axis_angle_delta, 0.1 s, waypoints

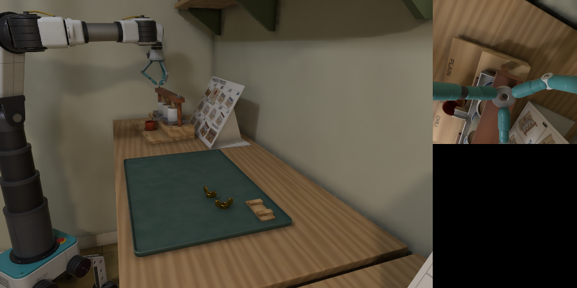R 674 -233 198, 1 0 -100, 67 -74 1, 22, tips 0 -17 165, 16 8 168, -16 8 167. Base. Camera -637 -1220 426, 85 41 -32, 44 -90 1

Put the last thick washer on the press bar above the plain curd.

position: 0.1 -0.2 -0.7; rotation: -0.03 0.58 -0.81 0.7; gripper: 0.8; thumb: 0.0 0.3 -0.1; index: -0.4 -0.2 -0.2; middle: 0.2 -0.1 0.0
base: 0.0 0.0 0.0
